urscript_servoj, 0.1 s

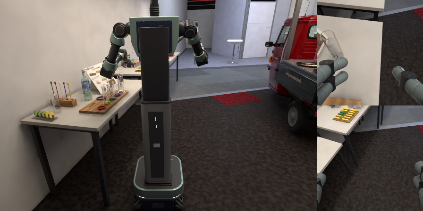R joints 31 24 127 33 -102 99, 580 -260 1296, 75 18 -64, 22 -97 0, 126, tips 0 -76 145, 12 74 147, -12 74 147. L joints -3 25 120 22 -64 97, 559 296 1080, 76 -9 -64, -11 -99 0, 66, tips 0 42 146, 12 -41 146, -12 -41 146. Torso joints 867. Base. Camera -1354 -68 1430, 92 4 -38, 3 -100 -2
servoj([0.5369, 0.4151, 2.2084, 0.5813, -1.7859, 1.7203]) # right
rq_move(0) # right
set_thumb([0.000, -0.076, 0.145]) # right
set_index([0.012, 0.074, 0.147]) # right
set_middle([-0.012, 0.074, 0.147]) # right
servoj([-0.0529, 0.4387, 2.1007, 0.3798, -1.1195, 1.6972]) # left
rq_move(121) # left
set_thumb([0.000, 0.042, 0.146]) # left
set_index([0.012, -0.041, 0.146]) # left
set_middle([-0.012, -0.041, 0.146]) # left
set_torso([0.867])
set_base([0.000, 0.000, 0.0000])

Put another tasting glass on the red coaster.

servoj([0.5386, 0.4079, 2.2088, 0.5749, -1.7905, 1.7167]) # right
servoj([-0.0537, 0.4430, 2.0992, 0.3833, -1.1168, 1.6993]) # left
set_base([0.000, 0.001, 0.0158])
